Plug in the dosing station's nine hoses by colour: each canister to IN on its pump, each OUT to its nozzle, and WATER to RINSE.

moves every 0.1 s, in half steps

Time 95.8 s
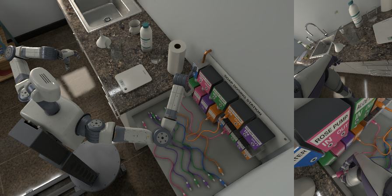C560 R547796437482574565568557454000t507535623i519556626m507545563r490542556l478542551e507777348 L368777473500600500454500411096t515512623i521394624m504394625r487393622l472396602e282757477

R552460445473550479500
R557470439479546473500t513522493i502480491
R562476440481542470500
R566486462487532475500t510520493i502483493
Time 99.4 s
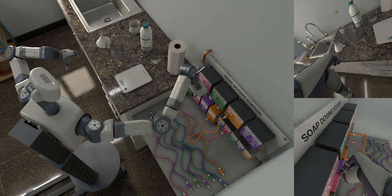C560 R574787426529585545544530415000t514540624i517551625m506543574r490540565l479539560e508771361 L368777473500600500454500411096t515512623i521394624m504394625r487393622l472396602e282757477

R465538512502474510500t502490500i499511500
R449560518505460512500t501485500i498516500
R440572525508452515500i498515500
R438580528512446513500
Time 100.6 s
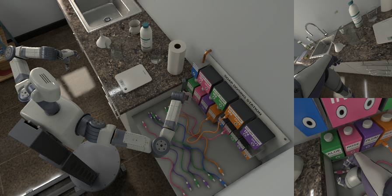C560 R545825442471571564593537501015t515526624i515568625m506543574r490540565l479539560e505782333 L368777473500600500454500411096t515512623i521394624m504394625r487393622l472396602e282758477

R487522512519460461500
R486510506517466457500
R486512504513472458500
R497530503508482470500
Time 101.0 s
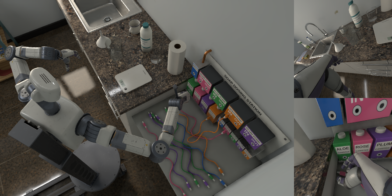C560 R543828444476572565596508527015t515526624i515568625m506543574r490540565l479539560e503781328 L368777473500600500454500411096t515512623i521394624m504394625r487393622l472396602e282758477

R506546505503490484500
R509534505503496494500
hold
hold
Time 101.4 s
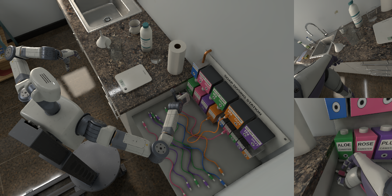C560 R544834444478572565595500532015t515526624i515568625m506543574r490540566l479539560e503784328 L368777473500600500454500411096t515512623i521394624m504394625r487393622l472396602e282758477

hold
R500500500
hold
hold
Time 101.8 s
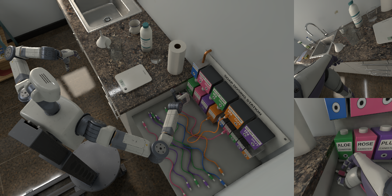C560 R544834444478572565595500532015t515526624i515568625m506543574r490540566l479539560e503784328 L368777473500600500454500411096t515512623i521394624m504394625r487393622l472396602e282758477

hold
R506516500509510502500
R511530499517516505500
R511536502514512505500
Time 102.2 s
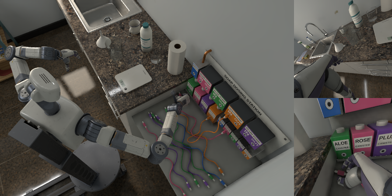C560 R545838444481567572597500525015t515526624i515568625m506543574r490540566l479539560e502787328 L368777473500600500454500411096t515512623i521394624m504394625r487393622l472396602e282758477

R510530501
R506522503
R503514500
hold
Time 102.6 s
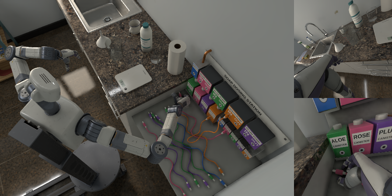C560 R546842445482566573597500524015t515526624i515568625m506543574r490540565l479539560e501790329 L368777473500600500454500411096t515512623i521394624m504394625r487393622l472396602e282757477

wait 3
Rl500501500
hold
hold
R500506500t499504500i500496500
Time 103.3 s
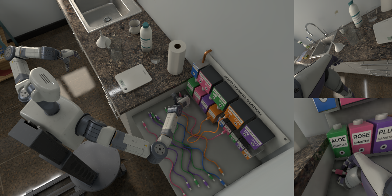C560 R546842445482566573597500524015t516526624i515568625m506543574r490540566l479539559e501790329 L368777473500600500454500411096t515512623i521394624m504394625r487393622l472396602e282758477

hold
R500508500t499504500
Rt499504500i500496500
Rt499504500i500496500
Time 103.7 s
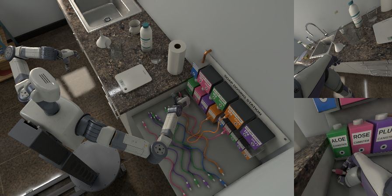C560 R546842445482566573597500524010t516529624i515565625m506543574r490540566l479540559e501791329 L368777473500600500454500411096t515512623i521394624m504394625r487393622l472396602e282757477

Rt499504500i500496500
Rt498505500i500495500
Rt498505500i500495500
Rt498505500i500495500
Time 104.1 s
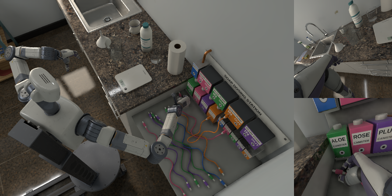C560 R546842445482566573597500524004t516533625i515561626m506543574r490540566l479540559e501791329 L368777473500600500454500411096t515512623i521394624m504394625r487393622l472396602e282758477

R500504500t499505499i501495499
R499482499500502503500t500514496i502487496m500500498r500501498l500500498
R500456497499504507500t501521492i504479492m500500497r500500497
R501442490495516517500t501520493i503480493m500500497l501500497
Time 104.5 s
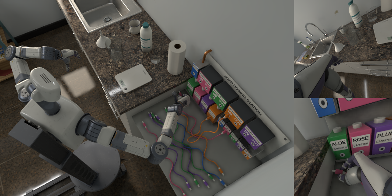C560 R546836444482566573598503522002t516535625i517560626m506543572r490540563l479540558e502789328 L368777473500600500454500411096t515512623i521394624m504394625r487393622l472396602e282758477

R499448480490528529500t501513496i502486496m500500497r500500497
R503454476488536535500t500511497i500488496m500500497r500500497l501501498
R509456475486540533500t501513496i502486495m500500497l500500498
R513450477485544529500t501515495i502484494m500500497r500500497l500500498
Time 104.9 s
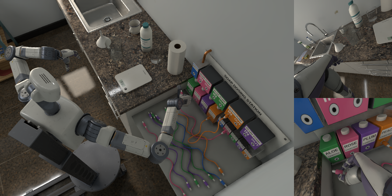C560 R547827439485568572596527495002t515534625i515560626m506543568r490540561l479540555e503783327 L368777473500600500454500411096t515512623i521394624m504394625r487393622l472396602e282757477

R517446475484546524500t502518494i503483494m500500497l500500498
R521438473485548519500t502520493i503481493m500500497r500501497l500501498e509490526
R524434473485550516500t503522492i504479492m500500497l500501498
R528426469485552511500i504478491l500501498
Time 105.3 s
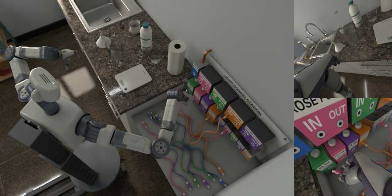C560 R552814433500574567584537460002t515535625i517560626m506544565r490541558l479541552e505781332 L368777473500600500454500411096t515512623i521394624m504394625r487393622l472396602e282757477

R529422467486554506500m500501498r499501499
R533418463487554502500
R535416461490554496500
R534416458494554492500m500501499r500501499
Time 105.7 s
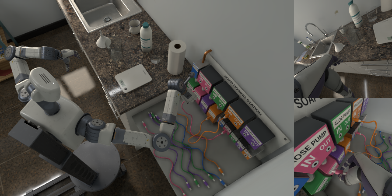C560 R559798425523579557563533429002t515535625i516559626m506545563r490541557l478541552e506780341 L368777473500600500454500411096t515512623i521394624m504394625r487393622l472396602e282757477

R536420463498550490500
R543442482500536492500
R548468503500520494500
R535488509498508496500
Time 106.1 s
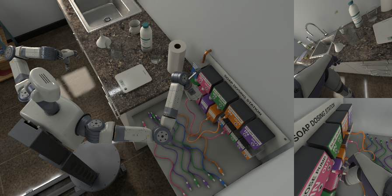C560 R567788421538577551548531418002t515535625i516559626m506545563r490542556l478541551e507778350 L368777473500600500454500411096t515512623i521394624m504394625r487393622l472396602e282757477

hold
Rt502519493i503481493r500501499l500501499
Rt502513496i502487496
R500500500500502500500t502511497i502489497
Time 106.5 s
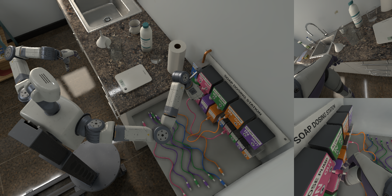C560 R569787422540577550547529417003t515535625i516560626m506545563r490543555l478542551e507778351 L368777473500600500454500411096t515512623i521394624m504394625r487393622l472396602e282757477

hold
Ri501488496
hold
hold
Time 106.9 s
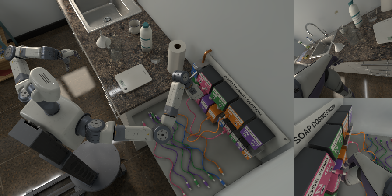C560 R569788422540577549546530417003t515534625i515560626m506545563r490543555l478542550e507778352 L368777473500600500454500411096t515512623i521394624m504394625r487393622l472396602e282757477

hold
hold
R500498500497510503500
R501496499497518506500
R504496504497514506500
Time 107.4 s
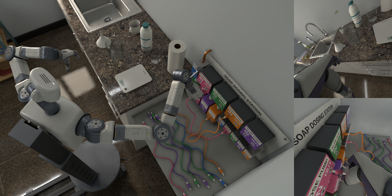C560 R570787422541578546541530414003t515534625i515560626m506545563r490543555l478542550e507778355 L368777473500600500454500411096t515512623i521394624m504394625r487393622l472396602e282757477

R507500504499506501500
R509500505
R509500505
hold
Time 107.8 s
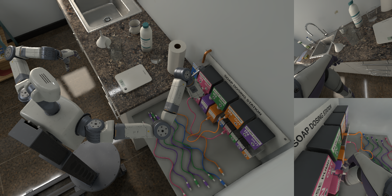C560 R571787423542579545538529412003t515534625i515560626m506545563r490543555l478542550e507777357 L368777473500600500454500411096t515512623i521394624m504394625r487393622l472396602e282757477

R501500501
hold
hold
R501498501t502514495i502486495
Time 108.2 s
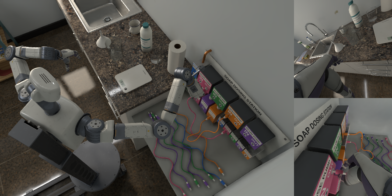C560 R571787423542579545538529412003t515534625i515560626m506545563r490543555l478542550e507777358 L368777473500600500454500411096t515512623i521394624m504394625r487393622l472396602e282757477

R503498505e502492507
R502498510t503515495e500492506
R503500511t503515495i503483494
R505500512t504517494i504480492
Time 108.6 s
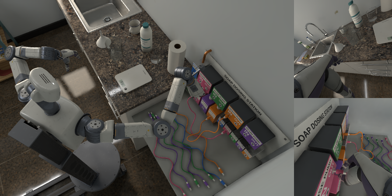C560 R572787423542579545538529412002t514536624i515561626m506545563r490543555l478542550e507776359 L368777473500600500454500411096t515512623i521394624m504394625r487393622l472396602e282757477

R506500514t504519493i504477491
Rt505522492i504475490
R506502511t506524490i505473488
R509502511t506526489i506470487
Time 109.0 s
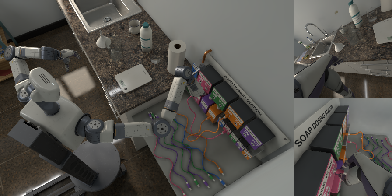C560 R572787424542579544538529412001t514537624i517561626m506545563r490543555l478542550e507776360 L368777473500600500454500411096t515512623i521394624m504394625r487393622l472396602e282757477

R511502512i504470486
Rt507525489i506471487
hold
hold
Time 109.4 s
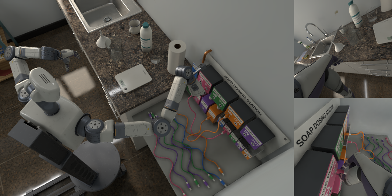C560 R573787425542579544538529412001t513537624i515561626m506545563r490543555l478542550e507776361 L368777473500600500454500411096t515512623i521394624m504394625r487393622l472396602e282757477

hold
R503504500t504513496i503484495
R503504494t500499500i500499500
R503504494t500498500i500502500
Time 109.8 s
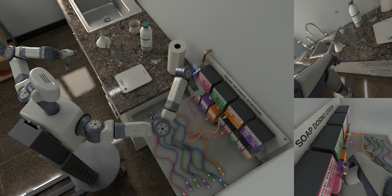C560 R573787424542579545538529412003t513536624i515562627m506545563r490543555l478542550e507776360 L368777473500600500454500411096t515512623i521394624m504394625r487393622l472396602e282757477

R500502497t500496500i499504500
R493504496501494499500t501494500i499506499m500500502r500499502l500499501
R488506492501490499500t502494500i500504499m500498506r500498506l501497503
R484508488501486499500i500501499m500499505r500499505l500498503
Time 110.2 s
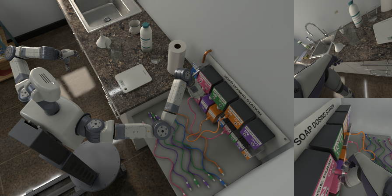C560 R571788423541578547542530414011t514529624i515567626m506544566r490541559l478540552e507777356 L368777473500600500454500411096t515512623i521394624m504394625r487393622l472396602e282757477

R485506489503488497500t501498500i500498500m500499507r500497504l501498506
R490504493501492499500i500498500r500499505
Rm500501504l501500503
Rm500500502l500500502
